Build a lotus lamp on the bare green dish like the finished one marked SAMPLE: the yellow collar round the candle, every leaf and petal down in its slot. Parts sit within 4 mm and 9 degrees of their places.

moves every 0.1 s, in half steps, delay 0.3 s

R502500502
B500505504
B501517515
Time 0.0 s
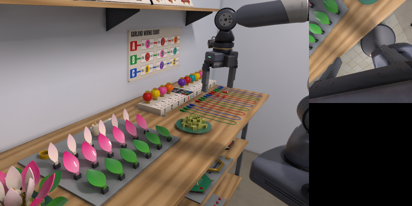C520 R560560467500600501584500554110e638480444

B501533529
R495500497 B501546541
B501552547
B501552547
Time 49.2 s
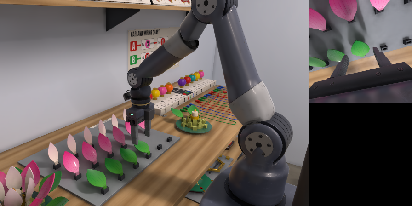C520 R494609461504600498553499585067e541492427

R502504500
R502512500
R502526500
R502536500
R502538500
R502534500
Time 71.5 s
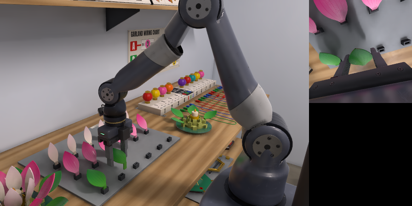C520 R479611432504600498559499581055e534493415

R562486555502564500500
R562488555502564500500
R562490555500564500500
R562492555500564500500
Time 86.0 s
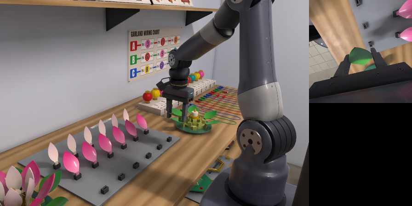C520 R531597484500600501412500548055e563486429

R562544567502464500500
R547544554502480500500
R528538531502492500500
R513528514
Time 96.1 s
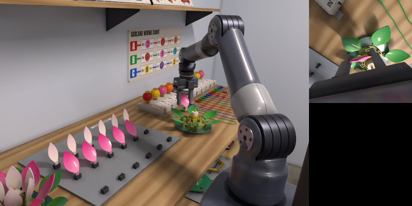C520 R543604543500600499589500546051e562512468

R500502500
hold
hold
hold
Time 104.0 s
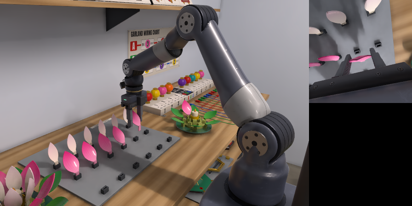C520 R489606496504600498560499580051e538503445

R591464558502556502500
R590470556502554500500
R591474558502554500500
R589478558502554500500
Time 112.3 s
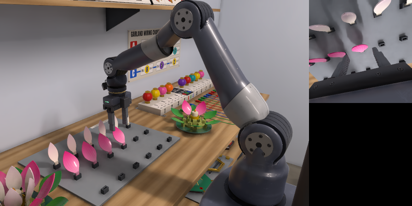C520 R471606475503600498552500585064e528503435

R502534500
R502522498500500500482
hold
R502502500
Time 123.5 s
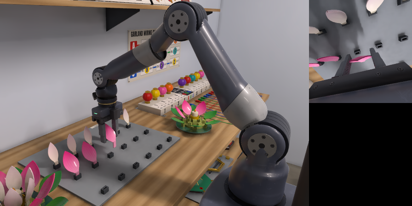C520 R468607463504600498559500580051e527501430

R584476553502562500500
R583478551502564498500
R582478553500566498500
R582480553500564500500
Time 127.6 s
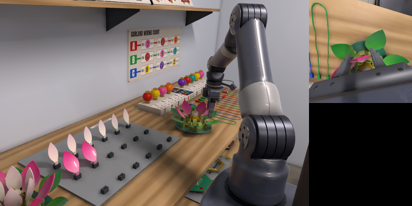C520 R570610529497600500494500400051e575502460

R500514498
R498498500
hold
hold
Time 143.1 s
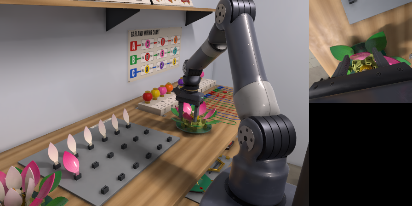C520 R542607515499600502416498555061e562495449

R411460420500540498500
R409466418500544500503
R411472418500546500500
R408476416498546498500
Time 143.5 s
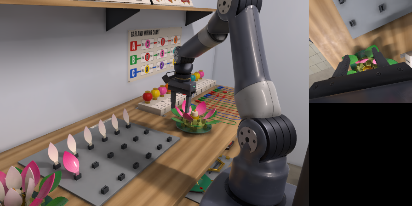C520 R527594502500600502428499569061e559489435

R408478416498546498500
R407480418500546500500
R406482416500546500500
R406486414498546500500
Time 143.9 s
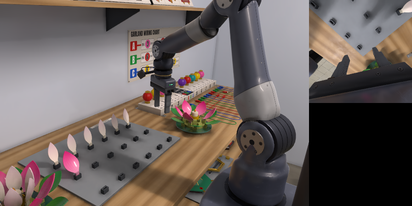C520 R507588484502600502455499589064e553487426

R406488416498546500500
R407488418498546500500
R404490417498546500500
R404494415500546500500
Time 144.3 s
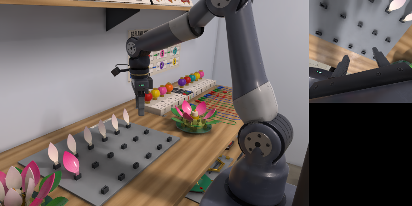C520 R487584466503600502488499599064e546488421

R406498416500544498500
R407502418498544498500
R407506418498544500500
R413520421498536502500
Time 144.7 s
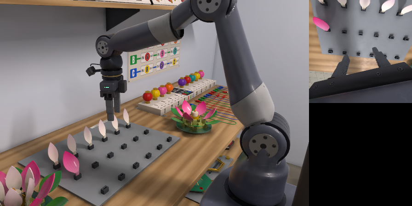C520 R466582447504600501522499597064e534493417

R423542429498524502500
R445562450500512500500
R475574476500504500500
R497566496
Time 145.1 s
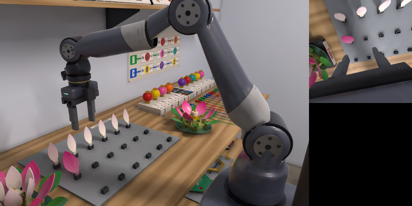C520 R446586429504600499549499587064e520501412

R505544503
R503524504
hold
hold
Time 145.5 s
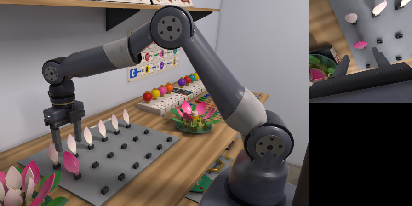C520 R440600424504600498552499585064e514507412

hold
hold
hold
R504498501
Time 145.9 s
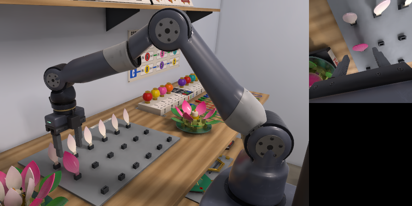C520 R441602425504600498552499585064e513507412

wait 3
R504506501
R504518501500502502500
R502538502
R502552502
R504556501
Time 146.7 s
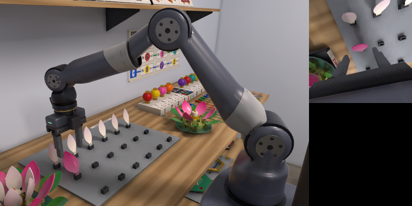C520 R441604425504600498553500585064e513508412

R502548502
R502532500
R502518500500500500482
R504508499
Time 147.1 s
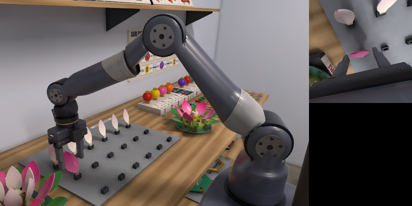C520 R441615425503600498553500585064e510512413

hold
hold
hold
hold
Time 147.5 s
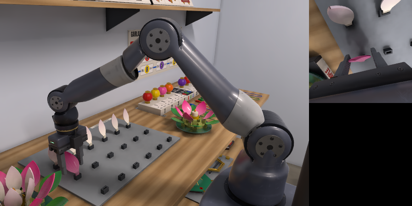C520 R441618425504600498553499585051e508513413

hold
R502492502
R502486502
R502476502
R502466500
R502450500
R502434500
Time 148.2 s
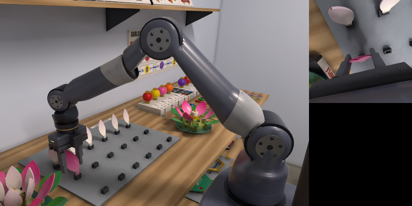C520 R441616425504600498553499585051e509512413

R502412502
R509396506500502500500
R538404527500516500500
R566420548500534500500
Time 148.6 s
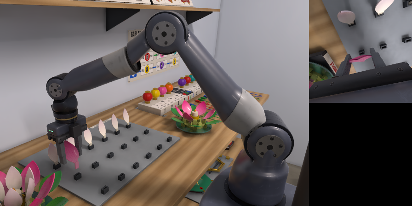C520 R441604425503600498553500585051e514507412

R579446558500548500500
R579466558500560498500
R574478555500566498500
R571484551500568500500
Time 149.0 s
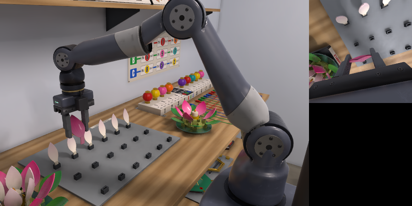C520 R450586432502600498567500574051e528496414

R573486551500568500500
R571488551502566500500
R572492553502566498500
R572494553502568498500
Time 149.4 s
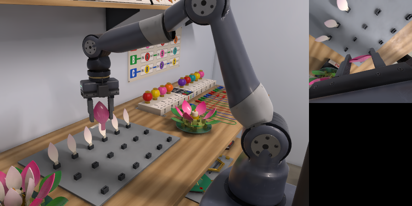C520 R466581444501600496594500533051e539490417

R572496553500568500500
R574496553502568500500
R572498553502566500500
R572498553502566498500
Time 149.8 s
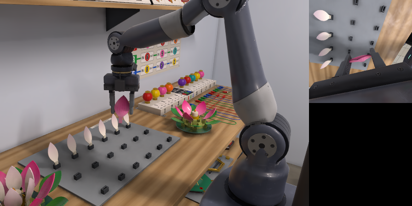C520 R481580455500600497599500483051e549486418

R572500553500568498500
R572502553500568498500
R572504553502566500500
R572506553502566498500
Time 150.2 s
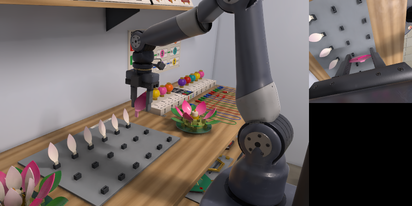C520 R497580467498600497578500437051e557484419

R572506553502568498500
R572508553502568498500
R571508551502566498500
R569510552500566498500
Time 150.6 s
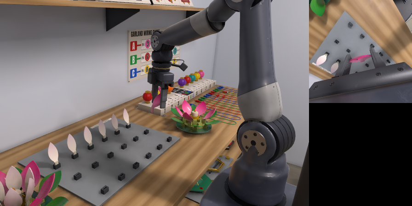C520 R512581479498600498537499407051e562484422

R572514553500568500500
R572516553502568498500
R571518551502568498500
R569520552500566498500
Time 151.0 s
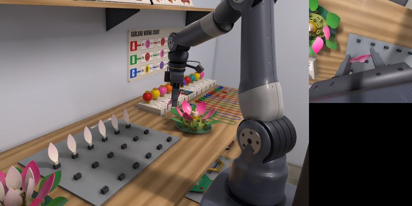C520 R528583490498600499486499401051e565485426

R569524552500566498500
R569528552502566498500
R572542553502560498500
R571554551500550500500
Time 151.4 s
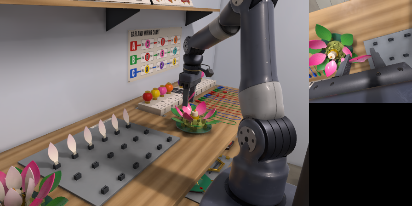C520 R543587502498600500439499420051e568487434

R552566537500532500500
R531568521502514498500
R512552508502504498500
R502532502
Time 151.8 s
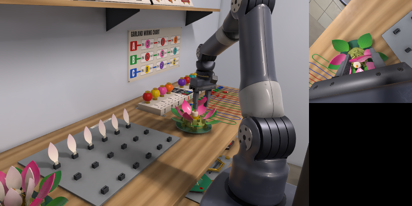C520 R558597513499600500412499452051e571492445

R500514498
hold
hold
hold
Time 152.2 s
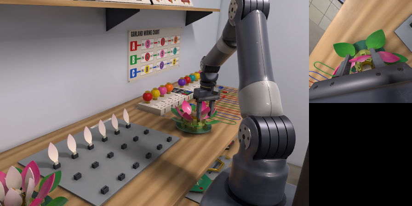C520 R561608515500600501411500455051e571495450

hold
R500500498
R498500498
R498500498
R500500498
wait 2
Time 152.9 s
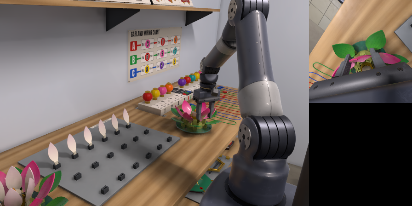C520 R560608515500600501411500455051e570495450

hold
R500502500500500502500
R498506500501498504500
R500510500501498504500
R500510498
R500510498
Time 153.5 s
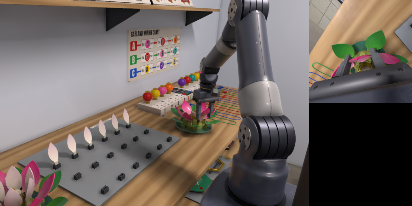C520 R560608515499600501411499455051e571495450

R500510500
R500510500
R500510500
R502510500
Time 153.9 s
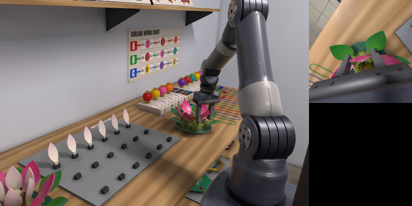C520 R560611515497600501411498454051e571496452

R502510500
R502506500
hold
hold
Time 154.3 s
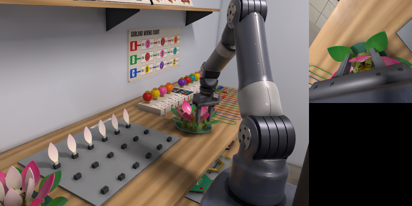C520 R560613515497600501411498454051e570497453

R502500500500500500510
hold
hold
hold
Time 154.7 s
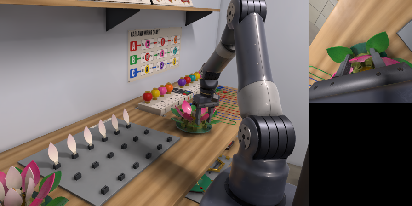C520 R560614515497600501411498454054e571497453

R500496498
R500484498
R498468498
R498438500
